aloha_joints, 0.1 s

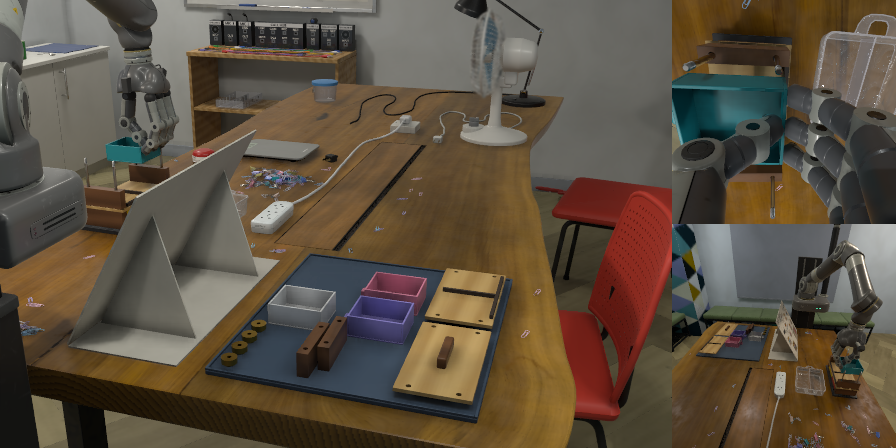R joints -30 50 -26 75 -1 72 73, 703 143 173, 0 -6 -100, -2 -100 6, 0, tips 0 -12 175, 30 9 178, 0 9 177, -30 9 178. Torso joints 751. Base. Camera -765 -787 609, 89 30 -35, 32 -95 0
[-0.521, 0.864, -0.461, 1.312, -0.016, 1.249, 1.281, 0.00, 0.000, -0.012, 0.175, 0.030, 0.009, 0.178, 0.000, 0.009, 0.177, -0.030, 0.009, 0.178, 0.751, 0.000, 0.000, 0.000]

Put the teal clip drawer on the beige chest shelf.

[-0.514, 0.901, -0.448, 1.328, 0.020, 1.182, 1.296, 0.00, 0.000, 0.006, 0.166, 0.030, -0.001, 0.173, 0.000, 0.001, 0.174, -0.030, -0.003, 0.173, 0.751, 0.000, 0.000, 0.000]
